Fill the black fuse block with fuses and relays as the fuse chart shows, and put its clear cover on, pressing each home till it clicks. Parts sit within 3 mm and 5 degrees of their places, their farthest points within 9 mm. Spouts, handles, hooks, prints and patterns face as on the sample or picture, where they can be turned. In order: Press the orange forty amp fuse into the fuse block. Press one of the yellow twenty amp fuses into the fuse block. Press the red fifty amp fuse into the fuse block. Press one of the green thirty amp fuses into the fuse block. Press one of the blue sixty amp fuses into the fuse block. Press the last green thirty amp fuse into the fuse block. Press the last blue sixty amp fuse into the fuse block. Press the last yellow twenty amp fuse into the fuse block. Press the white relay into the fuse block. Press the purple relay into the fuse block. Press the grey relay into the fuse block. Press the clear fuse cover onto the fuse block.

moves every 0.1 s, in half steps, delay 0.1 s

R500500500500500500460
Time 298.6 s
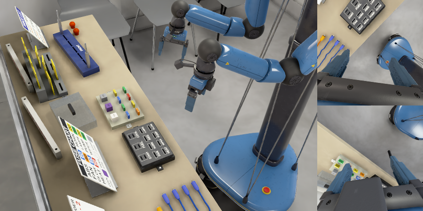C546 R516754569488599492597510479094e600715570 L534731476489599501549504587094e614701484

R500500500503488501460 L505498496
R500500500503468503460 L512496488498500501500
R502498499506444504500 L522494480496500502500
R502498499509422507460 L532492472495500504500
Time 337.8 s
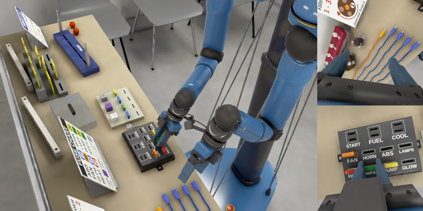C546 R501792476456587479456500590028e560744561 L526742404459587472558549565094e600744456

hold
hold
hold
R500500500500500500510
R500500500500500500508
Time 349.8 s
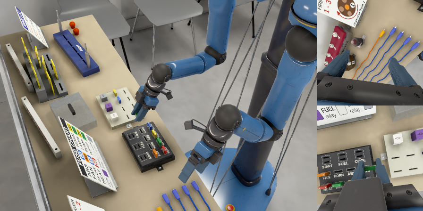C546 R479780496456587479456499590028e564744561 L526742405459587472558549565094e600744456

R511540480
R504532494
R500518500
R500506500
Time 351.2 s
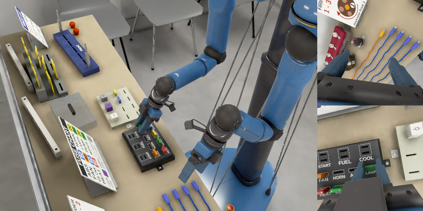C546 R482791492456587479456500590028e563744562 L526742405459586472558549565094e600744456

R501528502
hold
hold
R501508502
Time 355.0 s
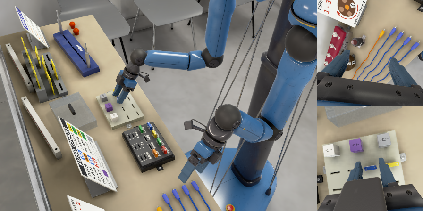C546 R454795540456587478456501590042e560744557 L526742405459587472558549565094e600744456

hold
hold
R500500500500500500478
hold
hold
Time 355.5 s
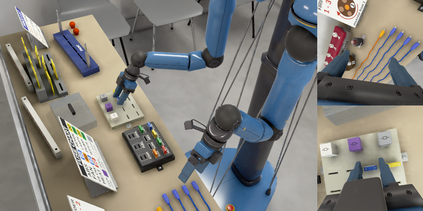C546 R455796540456587478456500590042e560744557 L526742405459587472558549565094e600744456

hold
hold
hold
hold
R500482500
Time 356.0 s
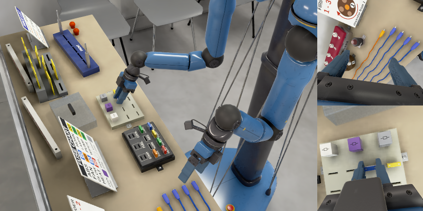C546 R455796540456587478456500590028e560744557 L526742405459587472558549565094e600744456

R500458500
R506440493
R511428480
R525438455
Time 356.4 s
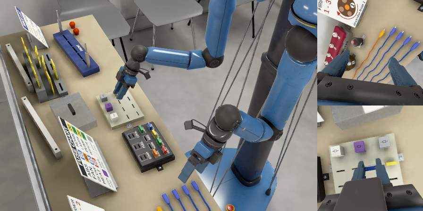C546 R455786538456587478456500590028e560744557 L526742405459587472558549565094e600744456

R541462427
R549484410
R553494404
R553498404
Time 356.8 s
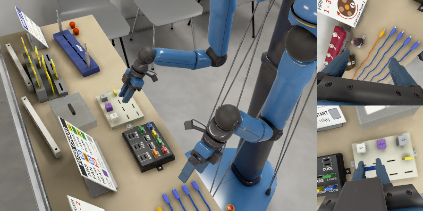C546 R465779522456587479457500590028e564744558 L526742405459587472558549565094e600744456

R552498405
R552500405
R553500402
R552502405
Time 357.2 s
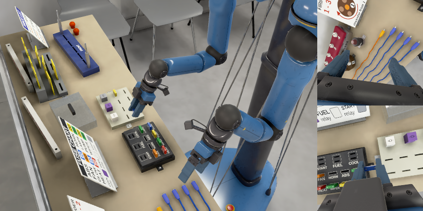C546 R476778501456587479457500590028e565744561 L526742405459587472558549565094e600744456

R548508413
R537522433
R523538456
R512540478
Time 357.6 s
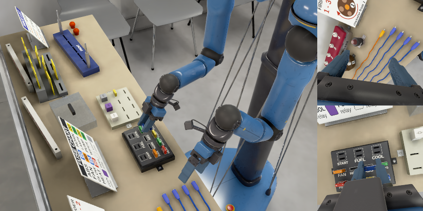C546 R486782484456587479457500590028e560744559 L526742404459587472558549565094e600744456

R504530494
R500518500
hold
hold
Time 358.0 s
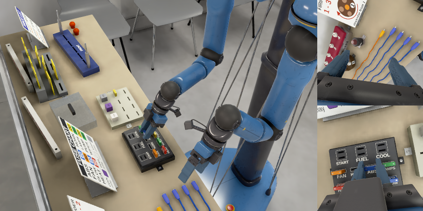C546 R487788482456587478456500590028e560744559 L526742405459587472558549565094e600744456

R500500500
R501506502
R501512502
R500514500
R500516500
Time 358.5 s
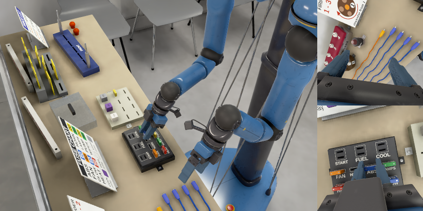C546 R487789482456587478456500590028e560744559 L526742405459587472558549565094e600744456

R500520500
R501524502
R501524502
R501524502502500499500
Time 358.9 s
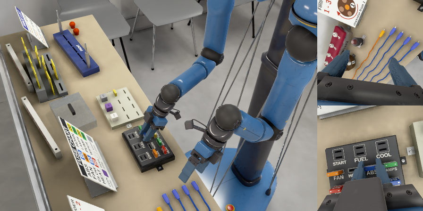C546 R487792482455587478456501590028e560744559 L526742405458586472558549565094e600744456

hold
R501522502
hold
hold
R501508502
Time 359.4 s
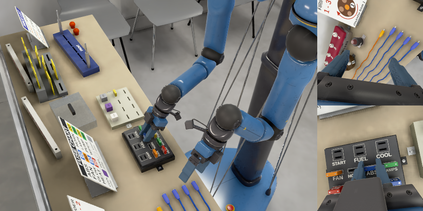C546 R487792482455586478456500590028e560744559 L527742405458586472558549565094e600744456

R501496502
R501494502
hold
hold
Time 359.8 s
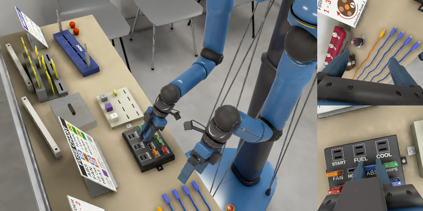C546 R487792482456587478456500590028e560744559 L526743404459587472558549565094e600744456

R503498501500500500500
hold
hold
hold
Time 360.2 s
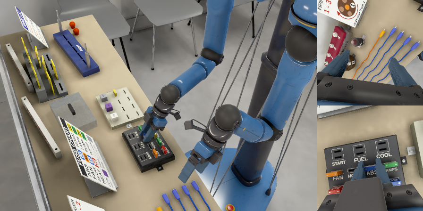C546 R487792482456587478456500590028e560744559 L526742404459587472558549565094e600744456

R500500500500500500500
hold
hold
hold
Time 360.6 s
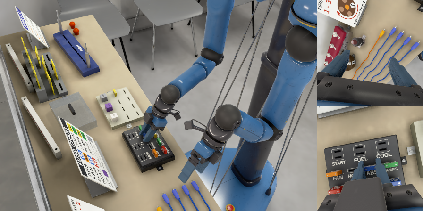C546 R487792482456587478456500590028e560744559 L526742405459586472558549565094e600744456

R500500500500500500510
R500500500500500500508
hold
hold
R500498500
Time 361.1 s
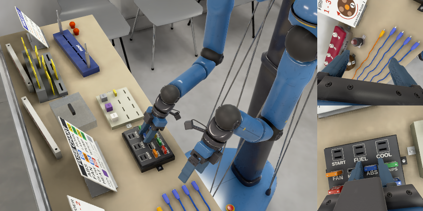C546 R487792482456587478456500590038e560744559 L526742405459587472558549565094e600744456

R501480502
R501450502
R492440516
R479448539500500500506
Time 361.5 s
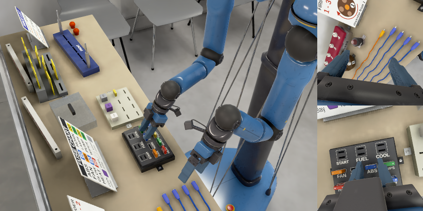C546 R486785483456587478456500590036e560744559 L526742405459587472558549565094e600744456

R466470564
R455490584
R448502595
R447504596
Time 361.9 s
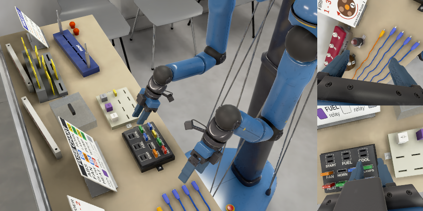C546 R478780498456587478456501590040e563744561 L526742405459587472558549565094e600744456

R449506597501502502500
R448506595
R448506595501500502500
R447506596
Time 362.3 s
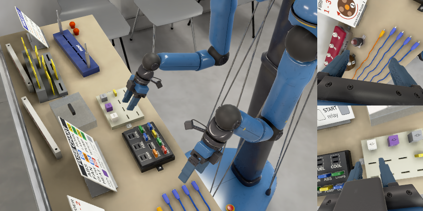C546 R466781519456587478456501590042e567744560 L526742405459586472558549565094e600744456

R447506598
R447506598
R450514592
R454528582
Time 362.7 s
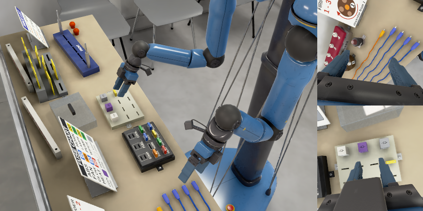C546 R455783541455587477456501590042e561744557 L526742405459587472558549565094e600744456

R468542559
R485554528
R496548506
R500534500
